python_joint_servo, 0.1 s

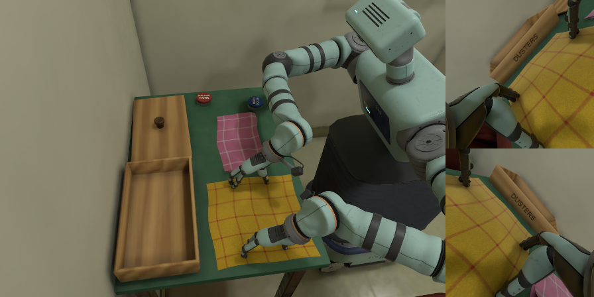R joints 120 16 -76 79 90 -109 126, 593 147 12, 2 0 -100, 100 -2 2, 81, tips 13 -10 103, 17 88 105, 4 90 105. L joints 82 101 -57 118 88 -63 67, 596 342 12, 2 0 -100, -100 2 -2, 81, tips 12 11 103, 18 -89 104, 3 -90 105. Torso joints 45. Base. Camera 742 627 723, -10 -66 -75, -99 14 0
right.servo_j([2.101, 0.274, -1.328, 1.381, 1.572, -1.897, 2.197])
right.gripper.move(0.081)
right.move_thumb(0.013, -0.010, 0.103)
right.move_index(0.017, 0.088, 0.105)
right.move_middle(0.004, 0.090, 0.105)
left.servo_j([1.432, 1.759, -0.994, 2.058, 1.530, -1.105, 1.172])
left.gripper.move(0.081)
left.move_thumb(0.012, 0.011, 0.103)
left.move_index(0.018, -0.089, 0.104)
left.move_middle(0.003, -0.090, 0.105)
torso.move(0.045)
base.move(0.000, 0.000, 0.000)

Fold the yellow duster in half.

right.servo_j([2.099, 0.273, -1.328, 1.378, 1.572, -1.895, 2.194])
right.gripper.move(0.080)
right.move_thumb(0.013, -0.004, 0.104)
right.move_index(0.017, 0.085, 0.105)
right.move_middle(0.004, 0.087, 0.105)
left.servo_j([1.433, 1.755, -0.994, 2.054, 1.533, -1.106, 1.169])
left.move_thumb(0.013, 0.003, 0.105)
left.move_index(0.018, -0.086, 0.105)
left.move_middle(0.004, -0.087, 0.106)
